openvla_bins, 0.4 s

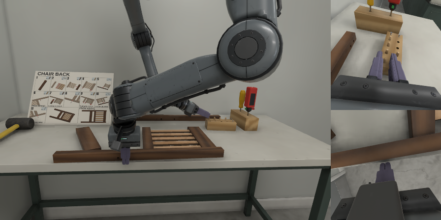R -133 166 656, -7 86 50, 99 0 14, 0. L 220 24 1044, 90 40 19, 10 24 -97, 18. Base. Camera 349, 4 -97 -25

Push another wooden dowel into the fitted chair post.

128 128 128 128 128 128 14 134 133 130 128 128 128 49 128 128 128
